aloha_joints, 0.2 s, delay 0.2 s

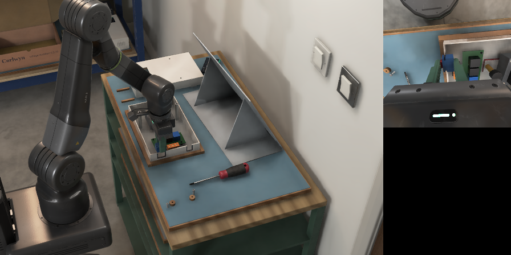R joints -29 29 112 0 39 -151, 399 114 89, -1 0 -100, 0 100 0, 27. Torso joints 423. Base. Camera 19 -1194 1370, 26 70 -66, 94 -34 1
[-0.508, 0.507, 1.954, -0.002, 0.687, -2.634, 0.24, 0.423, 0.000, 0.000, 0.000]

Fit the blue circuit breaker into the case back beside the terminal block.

[-0.509, 0.523, 1.964, -0.006, 0.652, -2.630, 0.15, 0.423, 0.000, 0.000, 0.000]
